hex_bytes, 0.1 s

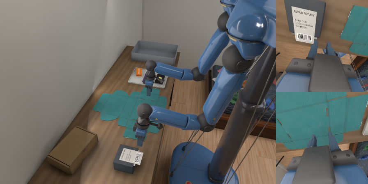R 88 895 1114, -1 100 -1, 26 1 96, 41. L 21 881 669, -6 100 -4, 26 6 96, 30. Base. Camera 1004, 0 63 78, 100 -1 0

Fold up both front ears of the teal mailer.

7608DC8348078047FFE3F7C990F8437FD7E7803E3E800800800
